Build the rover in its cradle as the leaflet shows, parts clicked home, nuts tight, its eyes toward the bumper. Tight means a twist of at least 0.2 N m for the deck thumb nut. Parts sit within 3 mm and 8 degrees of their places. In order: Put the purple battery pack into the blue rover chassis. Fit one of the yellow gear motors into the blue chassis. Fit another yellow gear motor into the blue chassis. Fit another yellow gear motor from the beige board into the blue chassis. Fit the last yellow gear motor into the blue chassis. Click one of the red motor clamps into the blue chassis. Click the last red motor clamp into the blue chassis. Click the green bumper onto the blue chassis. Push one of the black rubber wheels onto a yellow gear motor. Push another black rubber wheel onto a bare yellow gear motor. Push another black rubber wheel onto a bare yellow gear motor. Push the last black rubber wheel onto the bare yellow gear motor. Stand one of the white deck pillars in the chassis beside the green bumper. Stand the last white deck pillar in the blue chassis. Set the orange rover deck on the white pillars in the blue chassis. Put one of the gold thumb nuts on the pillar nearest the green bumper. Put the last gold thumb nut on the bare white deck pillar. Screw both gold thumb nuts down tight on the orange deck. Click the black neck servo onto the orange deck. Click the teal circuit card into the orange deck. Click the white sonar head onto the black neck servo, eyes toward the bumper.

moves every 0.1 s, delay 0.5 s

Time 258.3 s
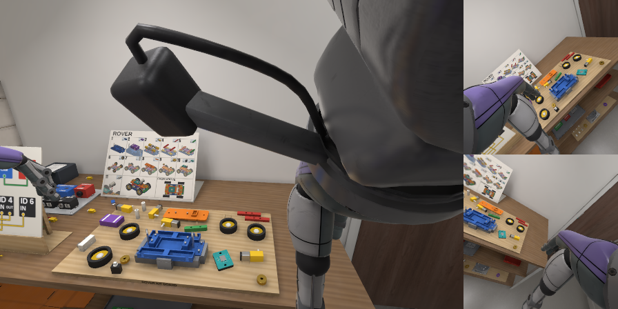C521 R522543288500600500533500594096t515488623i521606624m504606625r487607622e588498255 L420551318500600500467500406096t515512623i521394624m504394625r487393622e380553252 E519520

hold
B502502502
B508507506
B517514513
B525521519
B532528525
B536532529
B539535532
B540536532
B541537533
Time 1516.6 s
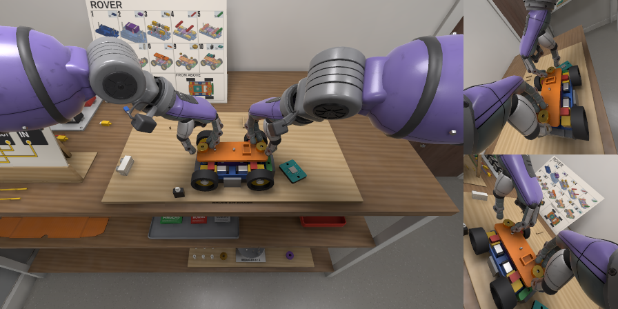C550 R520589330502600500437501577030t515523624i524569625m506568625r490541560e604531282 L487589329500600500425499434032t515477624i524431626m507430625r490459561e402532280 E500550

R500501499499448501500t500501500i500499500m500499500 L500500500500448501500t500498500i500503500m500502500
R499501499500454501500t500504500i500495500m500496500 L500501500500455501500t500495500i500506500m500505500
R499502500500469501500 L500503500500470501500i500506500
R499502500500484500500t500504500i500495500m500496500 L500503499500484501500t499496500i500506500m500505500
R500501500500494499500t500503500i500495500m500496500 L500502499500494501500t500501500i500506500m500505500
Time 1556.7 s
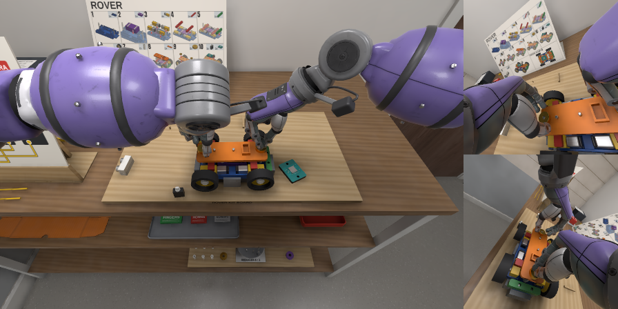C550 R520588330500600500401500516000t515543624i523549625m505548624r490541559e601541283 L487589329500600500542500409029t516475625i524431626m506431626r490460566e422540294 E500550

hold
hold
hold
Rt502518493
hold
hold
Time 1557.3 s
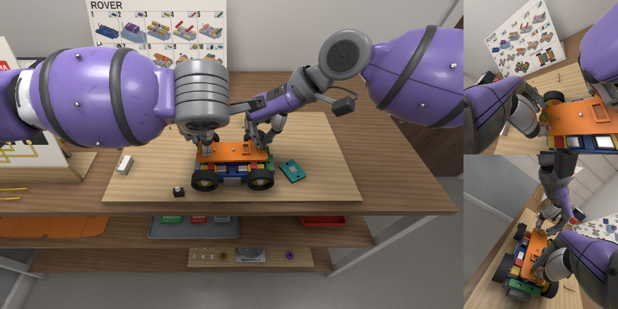C550 R520588330500600500401500516000t515543624i524549625m505548624r490542557e601541283 L487589329500600500542500409029t516475625i524431626m506431626r490460566e422540294 E500550

Rt502517493 L500503501
L500506501t499496500i500504500m500504500
Lt499494500i500506500m500506500
L499503501t500494500i500506500
L499501501t500499500i500506500m500506500
Li500506500m500506500
Lt500500499i500506499m500503499
Lt501484496i499506498m500505497r500500499
Lt503470489i497511495m499510494r500500497
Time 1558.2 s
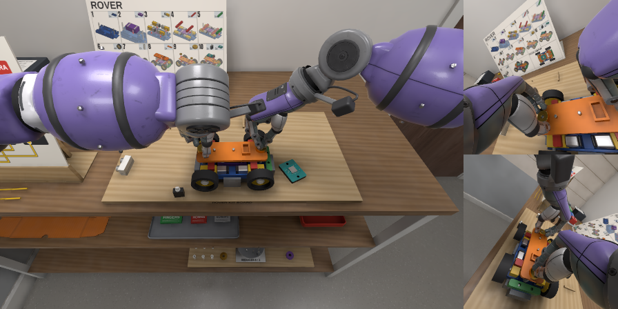C550 R520588330500600500401500516000t515543624i524549625m505548624r490542557e601541283 L487591329500600500542500409021t515472625i524437626m506436626r490460566e422541294 E500550

Lt504461483i496515493m499515492
Lt504463484i497516493r500500497
Lt503465485i497517493r500500497
hold
Lr500500497
L499500502500501500500
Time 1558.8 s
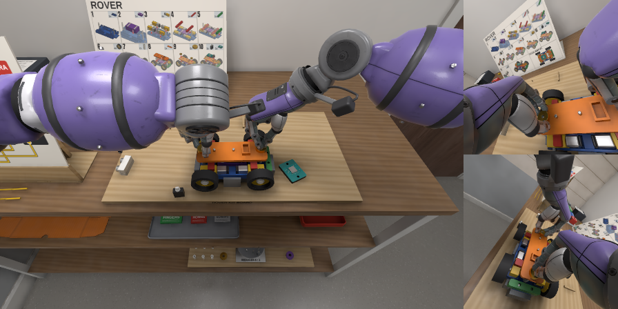C550 R520588330500600500401500516000t515543624i524549625m505548624r490542557e601541283 L487591329500600500542500409016t516470624i524440625m506440625r490460564e422541294 E500550

L499500502500505500500r500499497
L499501502500509500500
L499501502500512500500
L499500502500512500500r500499499
L499500502500512500500
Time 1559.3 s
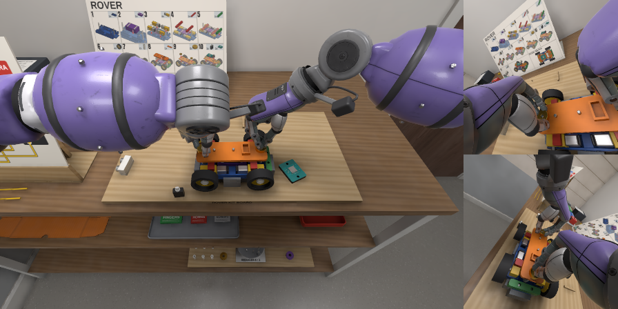C550 R520588330500600500401500516000t515543624i524549625m505548624r490542557e601541283 L487591329500600500541500409015t515470624i524440625m505440625r490460560e422541294 E500550

L500501502500512500500e490494495
L500501502500512500500t499465485i497518493m500513494r499499499
L500500502500510500500
L500500502500508500500t497465484
L500501502500505500500
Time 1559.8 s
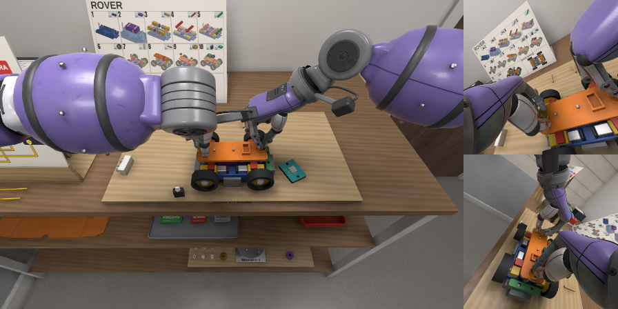C550 R520588330500600500401500516000t515543624i524549625m505548624r490542557e601541283 L487591329500600500525500403015t518470624i523439625m505441624r490458557e419540292 E500550

L500501502500504500500
L500501502500504500500t496466484i498519492
L500501502500504500500
L500501502500503500500t495466485i498520492
L500501502499503500500
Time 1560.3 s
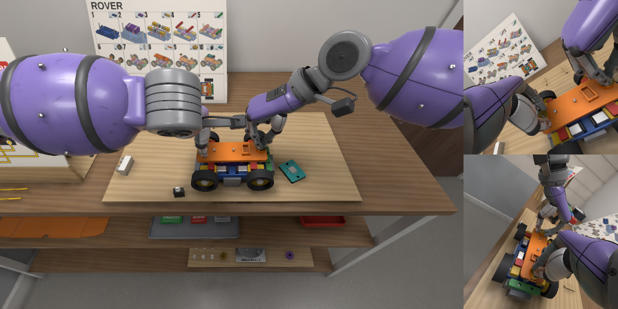C550 R520588331500600500401500516000t515543624i524549625m505548624r490542557e601541284 L487591329500600500508500400015t519469624i522438626m505441625r489457556e414539289 E500550

L500501502499504500500t494466485
L500501502500504499500
L500501502500504499500t493466484i497519492
L500501502500504500500
L500501502500504500500
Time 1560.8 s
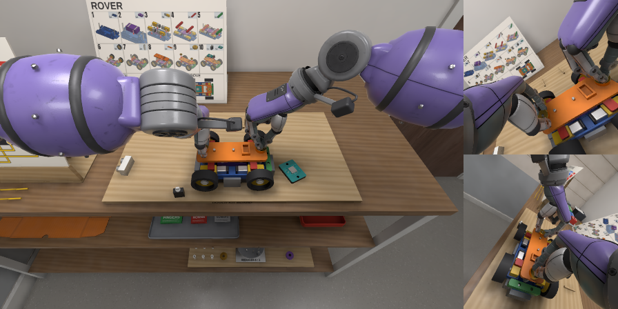C550 R520588331500600500401500516000t515543624i524549625m505548624r490542557e601541284 L487591329500600500502500400015t519469624i523438626m505441625r489457556e413539289 E500550

L500501502500504500500
L499501502500503500500
L500501502500503500500t494466484
L500501502499504500500
L500501501499504500500
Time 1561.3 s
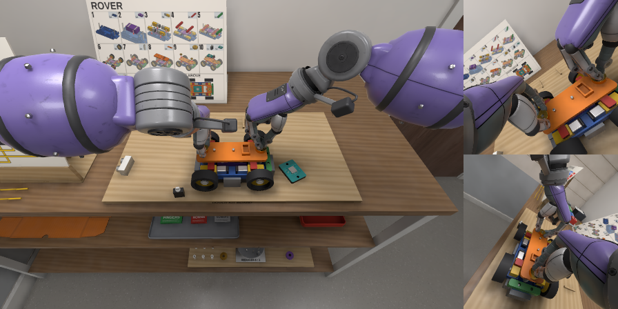C550 R520588330500600500401500516000t515543624i524549625m505548624r490542557e601541284 L487591329500600500496500400015t517469624i523439625m505441625r489457556e411539288 E500550

L499500501500504500500
L499501501500504500500
L500501501500504500500t494467485
L500501501500504500500
L499501501500504500500
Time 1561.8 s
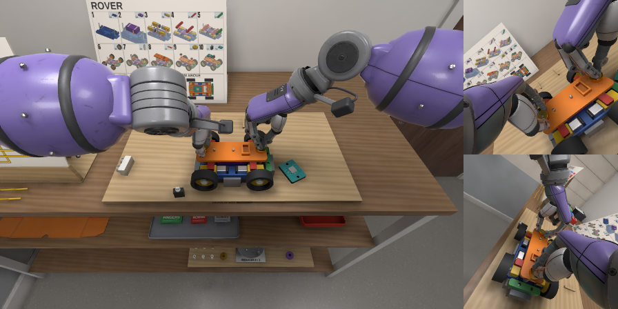C550 R520588330500600500401500516000t516543624i524549625m505547624r490542557e601541283 L487591329500600500491500400015t516469624i523439625m504440625r489457556e410539287 E500550

L499501501499504500500
L499501502499504500500
L500501502500504500500
L499501501500504500500
L499501501500499500500
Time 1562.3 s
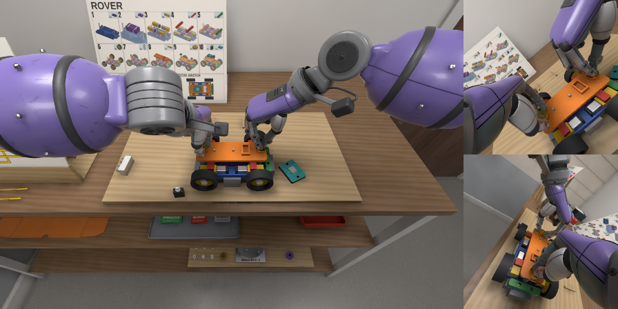C550 R520588330500600500401500516000t516543624i524549625m505547624r490542557e601541283 L487591329500600501485501401015t515469624i523438625m504440625r489457556e409539286 E500550

hold
hold
L500501502499501500500
hold
L499501502500502500500
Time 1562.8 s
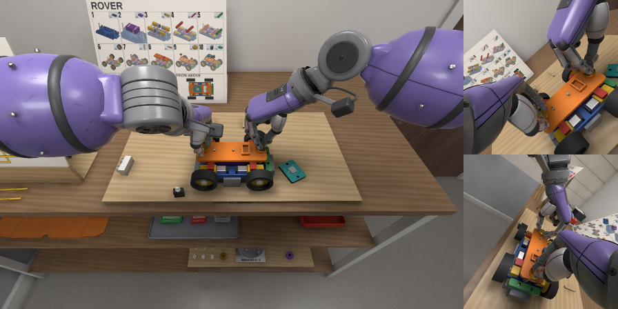C550 R520588330500600500401500516000t516543624i524549625m505547624r490542557e601541283 L487591329500600500482500402015t515469624i523438625m504440625r489457556e409539286 E500550

L499501501500505500500
L499501502499508499500t493467485
L500501502499510499500
L499501502500510500500
L499501502500507500500
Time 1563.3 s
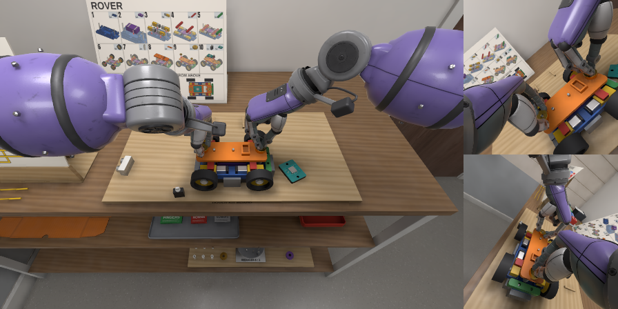C550 R520588330500600500401500516000t516543624i524549625m505547624r490542557e601541284 L487591329500600500483500402015t515469624i523439625m504440625r489457556e409539286 E500550

hold
Lt506472488i497520492
Lt516486494i498517493m500513493
L499500500500500500500t515488495i498516494m500514493
Lt514487495
